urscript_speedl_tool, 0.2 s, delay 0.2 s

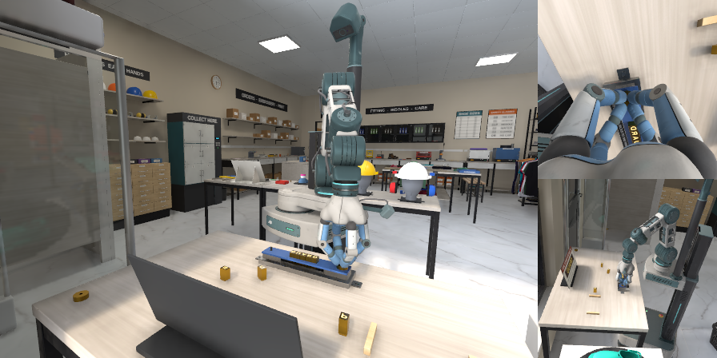R 180 267 586, 0 100 -1, -100 0 -6, 9, tips 0 -15 155, 14 0 155, 0 13 154, -14 0 154. Base. Camera 324, 0 12 99, 100 -1 0

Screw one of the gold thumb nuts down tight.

speedl(in_tool([0.000, 0.000, 0.002, 0.00, 0.00, 0.00]), a=5)
rq_move(195)
set_thumb([0.000, -0.079, 0.026])
set_index([0.104, 0.000, 0.040])
set_middle([0.000, 0.108, 0.041])
set_ring([-0.103, 0.000, 0.038])
set_base([0.000, 0.000, 0.00])
